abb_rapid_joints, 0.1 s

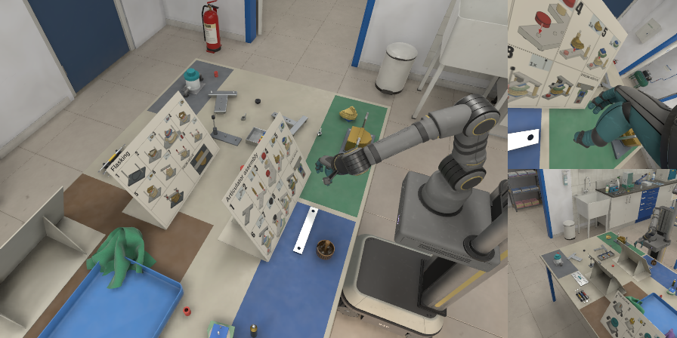R joints -34 14 -1 105 -42 62 100, 463 135 157, -1 -1 -100, 68 -74 0, 46, tips 13 10 105, 18 69 106, 4 69 106. Torso joints 516. Base. Camera 418 862 1032, 24 -59 -77, -93 -37 -1
MoveAbsJ [-33.5,13.5,-1.2,105.1,-42.1,62.0,100.3], vmax, fine, tool0;
g_MoveTo 46.0;
Set_thumb [12.7,10.3,104.6];
Set_index [17.8,68.9,105.9];
Set_middle [3.7,68.8,105.6];
Set_torso [515.6];
Set_base [0.0,0.0,0.0];

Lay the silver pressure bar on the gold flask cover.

MoveAbsJ [-34.5,14.8,0.8,105.4,-44.5,55.1,95.0], vmax, fine, tool0;
g_MoveTo 45.9;
Set_thumb [12.8,10.0,104.5];
Set_index [17.8,69.2,105.9];
Set_middle [3.7,68.9,105.6];
Set_base [0.0,0.1,0.0];
